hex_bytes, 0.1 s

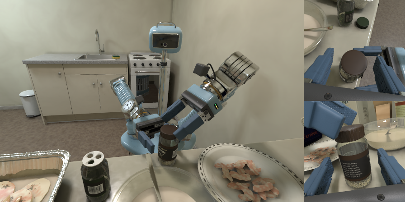R 45 290 356, 50 0 -87, -87 0 -50, 80. L 61 221 341, -74 62 -25, -33 0 95, 72. Camera 1251, 1 41 91, 100 -3 0

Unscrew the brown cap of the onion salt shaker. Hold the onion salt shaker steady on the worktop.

7F780584080B7FF80432C7F48008248077B88023BE
